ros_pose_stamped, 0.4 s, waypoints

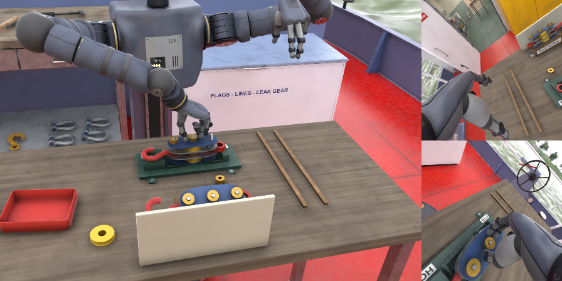R 417 -1 94, -1 0 -100, -16 99 0, 30, tips 14 24 124, 24 70 125, 6 69 125, -10 40 66, -21 39 60. L 404 273 332, 0 0 -100, -100 0 0, 96, tips 15 12 123, 23 -106 124, 6 -106 125, -10 -40 66, -21 -39 60. Base. Camera 1387 -341 734, -78 32 -54, 35 93 4
right_pose: {position: {x: 0.4169, y: -0.0013, z: 0.0942}, orientation: {x: 0.081, y: -0.997, z: 0.000, w: 0.003}}
right_gripper: {position: 0.0304}
right_thumb: {thumb_x: 0.0145, thumb_y: 0.0241, thumb_z: 0.1238}
right_index: {index_x: 0.0235, index_y: 0.0698, index_z: 0.1249}
right_middle: {middle_x: 0.0064, middle_y: 0.0690, middle_z: 0.1248}
right_ring: {ring_x: -0.0098, ring_y: 0.0402, ring_z: 0.0658}
right_little: {little_x: -0.0212, little_y: 0.0391, little_z: 0.0596}
left_pose: {position: {x: 0.4042, y: 0.2730, z: 0.3317}, orientation: {x: 0.707, y: -0.707, z: 0.000, w: 0.000}}
left_gripper: {position: 0.0960}
left_thumb: {thumb_x: 0.0151, thumb_y: 0.0123, thumb_z: 0.1230}
left_index: {index_x: 0.0232, index_y: -0.1056, index_z: 0.1243}
left_middle: {middle_x: 0.0061, middle_y: -0.1062, middle_z: 0.1253}
left_ring: {ring_x: -0.0098, ring_y: -0.0403, ring_z: 0.0664}
left_little: {little_x: -0.0215, little_y: -0.0385, little_z: 0.0598}
base: {forward: 0.0000, left: 0.0000, turn_left: 0.000}

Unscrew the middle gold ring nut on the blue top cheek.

right_pose: {position: {x: 0.4171, y: -0.0012, z: 0.0931}, orientation: {x: 0.073, y: -0.997, z: -0.001, w: 0.001}}
right_gripper: {position: 0.0266}
right_thumb: {thumb_x: 0.0155, thumb_y: 0.0271, thumb_z: 0.1248}
right_index: {index_x: 0.0235, index_y: 0.0668, index_z: 0.1259}
right_middle: {middle_x: 0.0064, middle_y: 0.0660, middle_z: 0.1258}
right_ring: {ring_x: -0.0099, ring_y: 0.0403, ring_z: 0.0649}
right_little: {little_x: -0.0209, little_y: 0.0390, little_z: 0.0596}
left_pose: {position: {x: 0.4053, y: 0.2734, z: 0.3312}, orientation: {x: 0.707, y: -0.707, z: 0.000, w: 0.000}}
left_thumb: {thumb_x: 0.0150, thumb_y: 0.0120, thumb_z: 0.1231}
left_index: {index_x: 0.0231, index_y: -0.1057, index_z: 0.1242}
left_middle: {middle_x: 0.0062, middle_y: -0.1062, middle_z: 0.1253}
left_ring: {ring_x: -0.0098, ring_y: -0.0405, ring_z: 0.0664}
left_little: {little_x: -0.0213, little_y: -0.0385, little_z: 0.0597}
